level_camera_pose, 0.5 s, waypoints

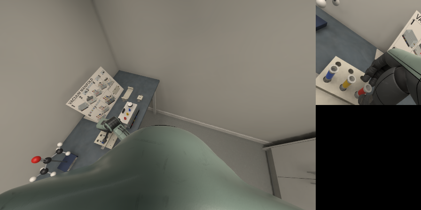R -397 814 260, -5 100 1, -92 -5 40, 30, tips 20 32 148, 30 80 150, 8 81 149, -13 48 80. Base. Camera 1749, 0 86 52, 100 0 0
R401704315495600501408495540030t500500500i500500500m500500500r500500500 B500500500

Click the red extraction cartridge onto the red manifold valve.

R401705315495600501408495540015t499507500i500491500m500492500r500499500
